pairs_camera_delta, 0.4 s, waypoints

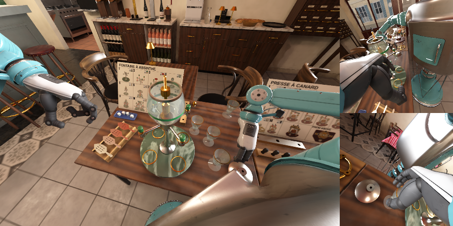R 274 153 449, 5 71 70, -45 64 -62, 46, tips 15 16 124, 23 77 125, 6 77 125. L -249 33 302, 10 94 34, -98 15 -14, 34, tips 15 -13 111, 16 -81 111, 6 -43 74. Base. Camera 574, 0 -67 -74

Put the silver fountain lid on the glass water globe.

R: position x=+42 y=+78 z=+21 rotation rx=+2.5 ry=-10.6 rz=-6.6 grip=-1 thumb thumb_x=+0 thumb_y=+0 thumb_z=+0 index index_x=+0 index_y=+0 index_z=+0 middle middle_x=+0 middle_y=+0 middle_z=-1 | L: position x=+0 y=+0 z=+0 thumb thumb_x=+0 thumb_y=+0 thumb_z=+0 index index_x=+0 index_y=+0 index_z=+0 middle middle_x=+0 middle_y=+0 middle_z=+0 | base forward=+0 left=+0 turn_left=+0.0
